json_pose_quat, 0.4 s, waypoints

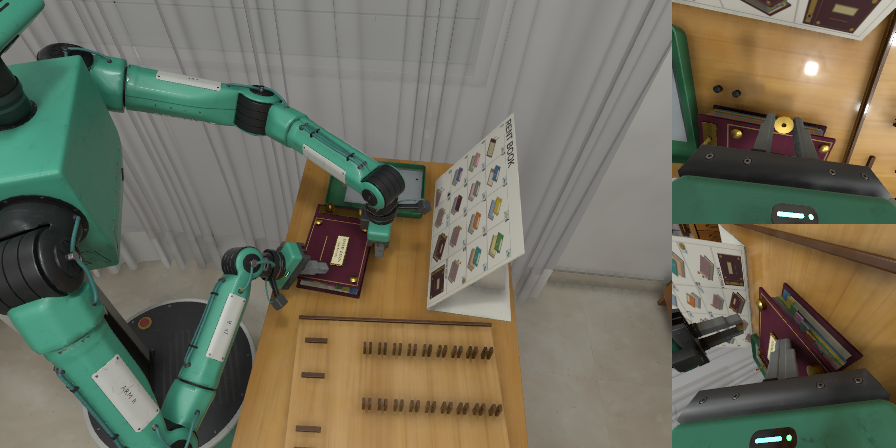R 524 -110 64, 82 12 -57, -56 -9 -82, 0. L 670 -101 88, 2 0 -100, -41 -91 -1, 25. Base. Camera 436 -737 1014, 12 61 -78, 97 -23 -3
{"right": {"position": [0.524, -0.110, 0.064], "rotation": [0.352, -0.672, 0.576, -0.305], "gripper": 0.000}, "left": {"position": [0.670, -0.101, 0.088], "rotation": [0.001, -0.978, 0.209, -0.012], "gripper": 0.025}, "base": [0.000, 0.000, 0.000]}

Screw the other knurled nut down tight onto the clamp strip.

{"right": {"position": [0.524, -0.111, 0.062], "rotation": [0.348, -0.673, 0.577, -0.304]}, "left": {"position": [0.667, -0.061, 0.113], "rotation": [-0.004, -0.987, -0.160, -0.008], "gripper": 0.000}}
